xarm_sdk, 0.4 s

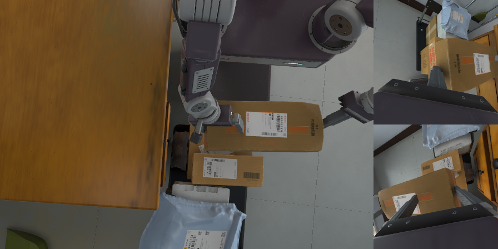R 359 -103 793, 20 36 -91, 3 -93 -36, 110. L 318 229 748, 37 -50 -78, -26 -87 43, 0. Camera 434 -213 1704, -9 0 -100, -7 100 1
right.set_servo_cartesian([359.4, -102.5, 792.5, -158.2, -11.3, -2.8])
right.set_gripper_position(850)
left.set_servo_cartesian([318.5, 228.8, 748.0, 151.2, -26.9, -2.7])
left.set_gripper_position(0)

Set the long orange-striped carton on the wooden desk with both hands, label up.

right.set_servo_cartesian([364.0, -96.7, 850.5, -156.5, -11.0, -3.1])
left.set_servo_cartesian([323.0, 223.2, 805.3, 149.8, -27.4, -2.9])
